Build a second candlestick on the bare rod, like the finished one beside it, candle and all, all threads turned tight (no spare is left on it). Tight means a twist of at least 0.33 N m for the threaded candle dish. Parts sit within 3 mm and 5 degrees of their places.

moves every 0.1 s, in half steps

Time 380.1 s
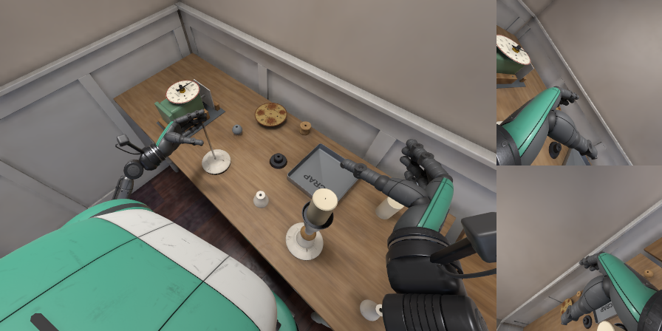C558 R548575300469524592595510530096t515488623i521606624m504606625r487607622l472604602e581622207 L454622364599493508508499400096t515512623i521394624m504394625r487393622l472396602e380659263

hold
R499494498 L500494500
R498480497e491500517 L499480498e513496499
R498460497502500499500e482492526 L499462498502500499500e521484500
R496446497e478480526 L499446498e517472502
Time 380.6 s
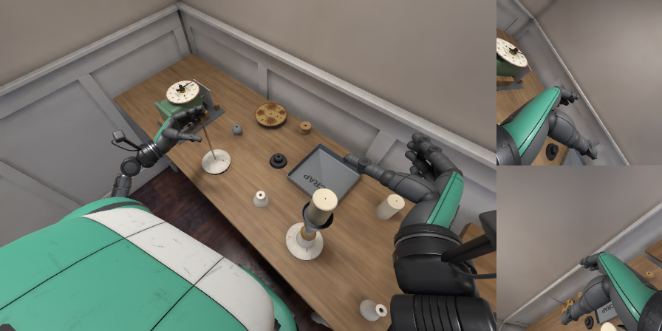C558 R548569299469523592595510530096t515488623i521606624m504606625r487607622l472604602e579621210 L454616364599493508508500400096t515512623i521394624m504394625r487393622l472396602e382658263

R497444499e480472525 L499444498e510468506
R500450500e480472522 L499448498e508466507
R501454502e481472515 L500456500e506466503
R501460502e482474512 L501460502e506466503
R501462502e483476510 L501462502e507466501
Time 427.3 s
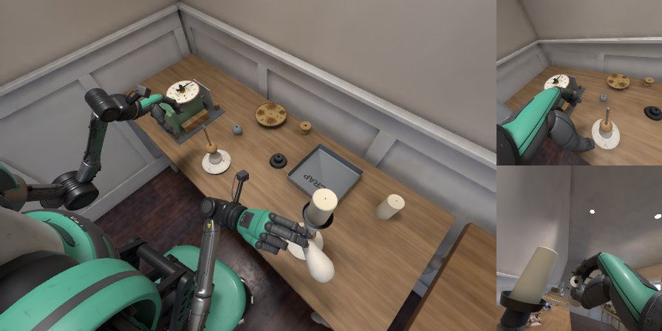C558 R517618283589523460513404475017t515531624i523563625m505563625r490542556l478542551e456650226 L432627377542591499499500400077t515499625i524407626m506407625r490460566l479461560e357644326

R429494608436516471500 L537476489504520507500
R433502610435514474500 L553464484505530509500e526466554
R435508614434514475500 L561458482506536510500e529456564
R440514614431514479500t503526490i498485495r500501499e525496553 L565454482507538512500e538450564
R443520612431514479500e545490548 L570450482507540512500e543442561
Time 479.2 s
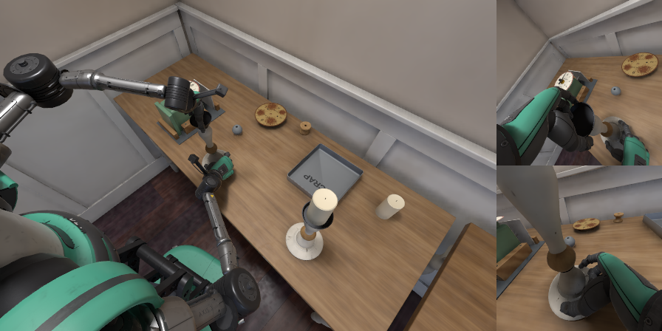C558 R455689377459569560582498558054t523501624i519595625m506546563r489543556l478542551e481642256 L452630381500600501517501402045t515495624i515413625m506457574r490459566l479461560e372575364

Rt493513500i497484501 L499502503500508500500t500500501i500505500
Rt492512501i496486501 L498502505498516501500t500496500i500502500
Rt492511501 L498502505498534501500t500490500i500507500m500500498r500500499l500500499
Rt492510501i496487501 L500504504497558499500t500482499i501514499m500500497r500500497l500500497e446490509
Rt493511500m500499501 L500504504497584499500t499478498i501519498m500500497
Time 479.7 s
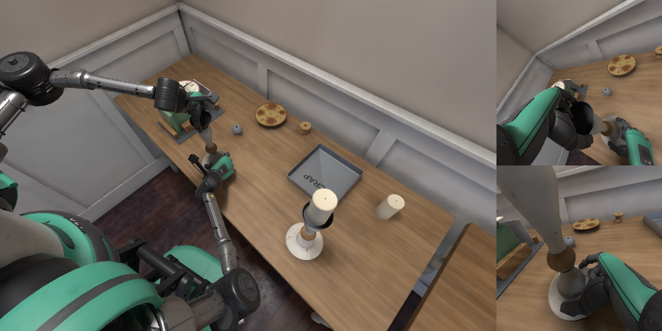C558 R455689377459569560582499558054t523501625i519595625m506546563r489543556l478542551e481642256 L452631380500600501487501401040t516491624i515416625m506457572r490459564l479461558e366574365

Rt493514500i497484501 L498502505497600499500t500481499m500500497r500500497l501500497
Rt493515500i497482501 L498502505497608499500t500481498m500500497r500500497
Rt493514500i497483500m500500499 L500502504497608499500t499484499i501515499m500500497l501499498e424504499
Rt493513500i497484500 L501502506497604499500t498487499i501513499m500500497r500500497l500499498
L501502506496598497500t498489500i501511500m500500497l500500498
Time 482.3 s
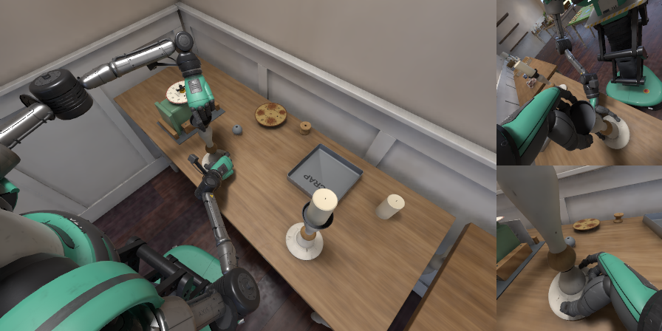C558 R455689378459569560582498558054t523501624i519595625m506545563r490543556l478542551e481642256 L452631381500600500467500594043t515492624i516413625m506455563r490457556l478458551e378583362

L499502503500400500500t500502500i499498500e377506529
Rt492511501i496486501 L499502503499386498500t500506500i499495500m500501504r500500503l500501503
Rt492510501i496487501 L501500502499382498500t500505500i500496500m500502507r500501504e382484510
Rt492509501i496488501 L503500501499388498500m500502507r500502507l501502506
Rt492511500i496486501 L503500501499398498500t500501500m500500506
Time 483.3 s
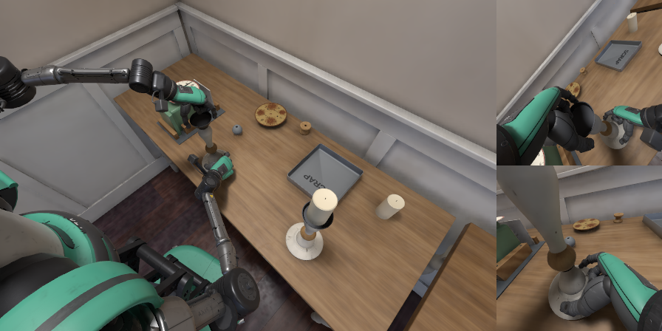C558 R455689378459569560582498558054t523502624i519596625m506545563r490543556l478541551e481642256 L452630380500600500413500451051t515498624i515408625m506456574r490459565l478461559e346575366

Rt492511501i496486501r500500499 L504502507501390502500
Rt492510501 L504502507503382501500e582490500
Rt492509501i496487501l500500501 L504500507503378501500e597488494
Rt492511500i496486501r500500501 L501500506501378502500e605500487
Rt493514500i497483501 L501500506501380502500
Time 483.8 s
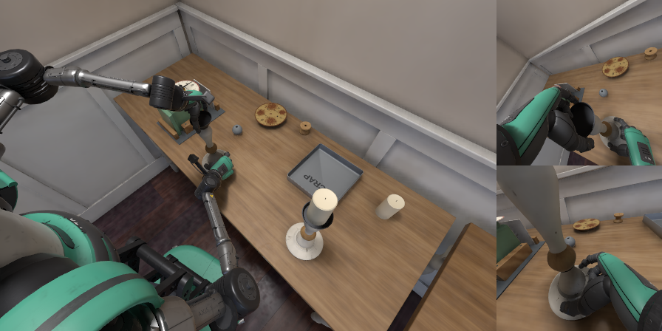C558 R455689378459569560582498558054t523501625i519595625m506545563r490543556l478541551e481642256 L453630381501600500485500401051t515498624i515408625m506456574r490459566l479461559e366573365

Rt493515500i497482501 L500504504499398503500e595510477
Rr500500499l501500500 L502504503499422503500e572490476
Rt493513500i497483501 L500502504499454503500
hold
Rt492512500i496485500
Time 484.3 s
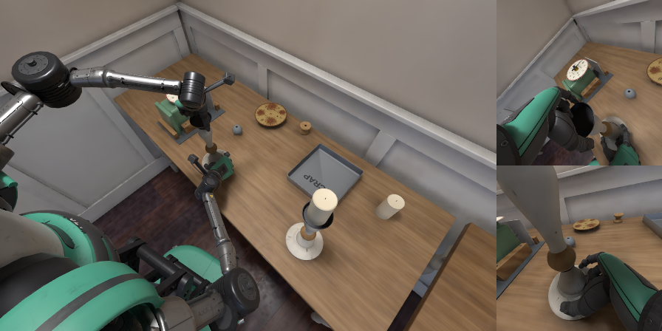C558 R455689378459569560582498558054t524501624i519595625m506545563r490543556l478541551e480642256 L453630381500600500551500414051t515498624i515408625m506456574r490459566l479461559e381573361

R499530498i496485501
Rt492510501i496486501
Rt492509501i496488501
Rt492507501i496489501m500500501r500500501l500500501 L502502503
Rt492509500i496488501m500500502 L501502502
Rt492512500i496485501m500500501
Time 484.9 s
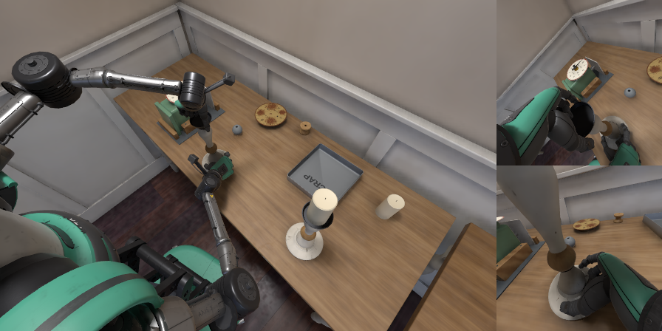C558 R455689378459569560582498558054t524502624i519596625m506545564r490543557l478541552e481642256 L452630380500600500551500414051t515498624i515408625m506456574r490459566l479461559e381573361

Rt492513500i496484501m500500499 L502502503
Rr500500499l500500499
Rt492511501i496485501
Rt492510501i496486501 L501504506t500495500i500505500
Ri496487501 L499506507500502500500
Rt492512500i496485501 L499506507500504500500i500505500
Rt493515500i497482501 L500506504500508500500t500496500i500499500
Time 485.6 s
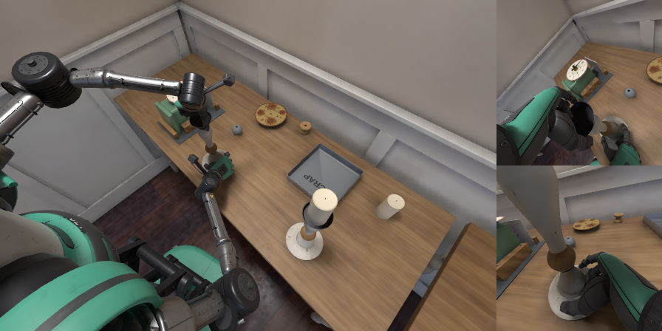C558 R455689378459569560582498558053t524502625i519595625m506545563r490543556l478541551e481642256 L452630380500600500549500413045t515494624i515412625m506456574r490459566l479461559e380573361

Ri497481501 L500504504500518500500t500496500
Ri497482501 L501502506498536501500t500499500i500504500e471488509
Rt492514500 L499502507498562501500t500492500i501512500m500500499r500500499l500500499
L498502505497592499500t500483499i501519499m500500497r500500497l500500497
Rt492513500i496483500 L499504503497612499500t500479498i501520498e399488520
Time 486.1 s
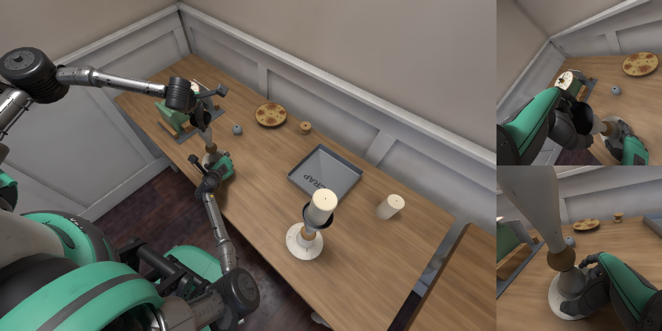C558 R455689378459569560582498558053t524502625i519595625m506545563r490543556l478541551e481642256 L453631380500600500509500400041t516492624i515416625m506456573r490459564l479461558e370571364

Ri496484500 L499502503497622499500t500478498i501520498m500500497r500500497l501500497
Rt492512500 L500502504497622499500t499481498i501518498m500500497r500500497
Rt492511500i496486501 L500502504497620499500t499485499i501515499m500500497l501499498e414510502
Rt492508500i496489501 L500502504497614499500t498488499i501512499m500500497r500500497l500500498e435500497
Rt492506501i496491501m500500502r500500501l501500501 L501502506496602497500t498490500i501511500m500500497l500500498
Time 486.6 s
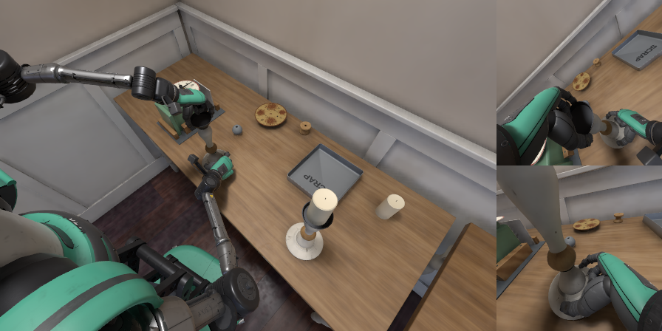C558 R455689378459569560582498558053t524502624i519596625m506545563r490543556l478541551e481642256 L452631380499600501424500435039t516490624i515416625m506456568r490460561l479460555e348571366

Rt492505501i496491501m500499503r500499502l501499502 L502502508496592497500t499491500i501510500m500500497r500499497l500500498
Rt491504501i496492501m500499504r500499504l501499503 L502502508497588499500t499491500i501509500m500500497l500499498
Rt491505500i496491501m500499504l501499503 L502502508497588499500t499490500i501510500e518526504
Rt492508500i496487501m500500502 L502502508496590500500t499486499i501512499m500499498r500499499l500499499e534526504
Rt492512500i496484501m500501498r500500499l500501499 L504502507497598502500i501513499l500499499e559532504
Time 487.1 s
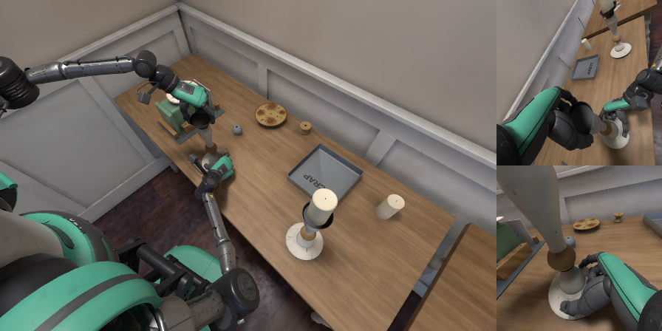C558 R454689378459569560582498558053t524502624i519596625m506544568r490542560l479540555e481642256 L452631380500600501402500518040t517491624i515416625m507456563r490459557l478459552e348577366

Rt492510500i496485501m500500497r500501497 L504502507498610501500r499499499e584532499
Rt491509500i496487501m500500497l500501498 L505500509497618499500t498488500i501511500r499499499e612524492
Rt491508500 L507500508496620500500t497490500i500510500e634510478
Rt492507501i497489501 L506500506497606502500
R501532497t491506501i496490501m500500501 L506498503498584501500t497489499i500513499
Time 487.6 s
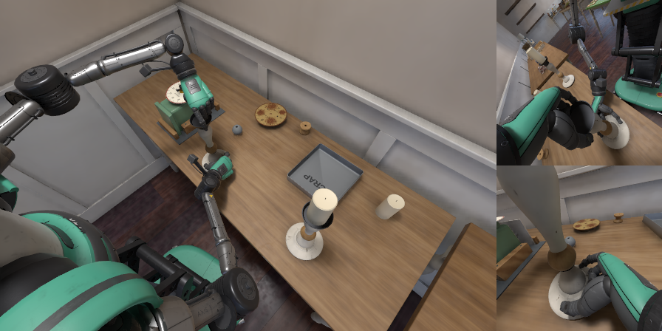C558 R454689378459569560582498558053t524502624i519596625m506544565r490543558l478541552e480642256 L452631381500600500459500591040t517490625i515415625m507455563r490457556l478458551e375582363

Rt491505501m500500502r500499501l500499501 L506498503498552501500t497486499i501515499
Rt491506500i496489501r500499502 L504498503499524503500i501515499
Rt492510500i497485501r499500501 Lt497487499i501514499
Rt492512500i497483501m500500498r499501499l500501499 Lt497488499i500513499
Rt492511500i497484501r500501498 Lt498489499i500511499
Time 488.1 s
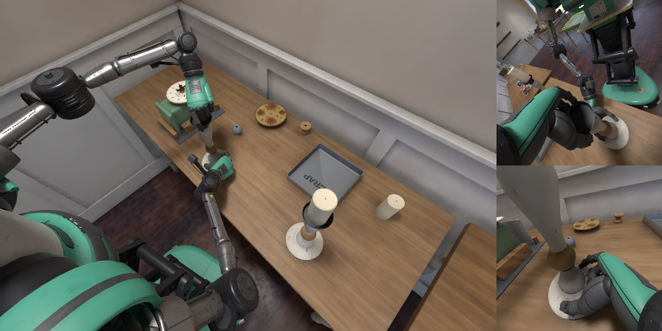C558 R455690378460569560582498557053t525502624i519596625m506544566r490542559l478541553e480642256 L452631381500600500482500598040t516490625i516416625m507455563r490457556l478458551e384582360

Rt491510500i496485501m500501497r500501498l500501498 L506498503500498500500t499495500i500505500
Rt491509500i496486501 L506498503500492500500t500500501i500499500
Rt491508501i496487501 L506498503500474500500t500501500i500499500
Rt491507501i496489501m500500501l501500501 L504500503498450501500t500501500i500499500
Rt491506501m500499502r500499501 L502502503498424501500t500501500i500498500e406498529
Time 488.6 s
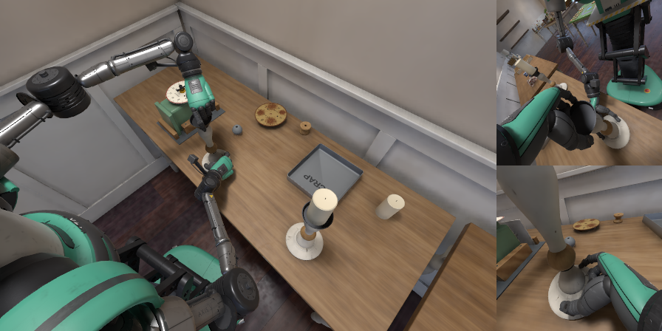C558 R455690378460569560582498557053t525502625i519596625m506545563r490543557l478542551e480642256 L452631381500600501470499595044t516494625i516414625m507455563r490457556l478458551e378582362

Rt491507500i496488501m500499502r500499502l501499502 L501500502500402500500t501502500i500496500
Rt491511500i496485501r500500501l500500501 L501500502500390500500t500504500i500494500m500501505r500500503l500501504
Rt491513500i496483501m500501499r500500499l500500499 L501500502499388498500t499505500i499496500m500502507r500501504l500501503e391478510
Rt491511500i496484501m500501498r500501498 L503500501499394498500t499503500m500502507r500502507l501502506
Rt491510500i496485501 L504500503501402497500t499500500m500500506l500501503
